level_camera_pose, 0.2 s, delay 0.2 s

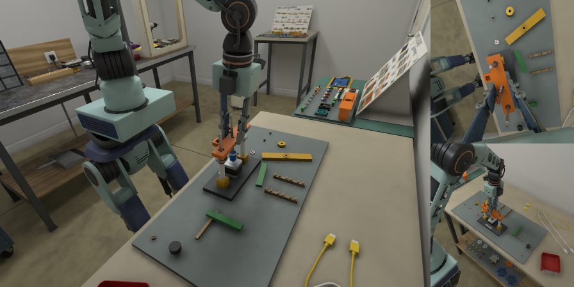R 23 318 547, -8 100 5, 85 9 -51, 32. Base. Camera 475, -4 53 84, 100 7 0
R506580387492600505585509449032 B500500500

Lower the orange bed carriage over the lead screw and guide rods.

R506579387491600503585509448000
